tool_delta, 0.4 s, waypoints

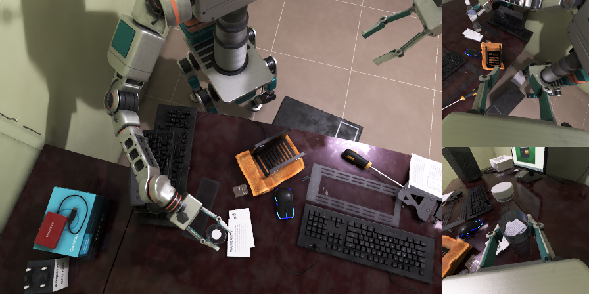R -7 980 -14, 74 42 -53, -58 0 -81, 55. L 432 699 504, -69 71 -16, -22 1 98, 80. Camera 1111, 0 96 28, 100 0 0

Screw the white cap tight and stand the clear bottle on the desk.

R497500501500499500544 L500500500499499501500
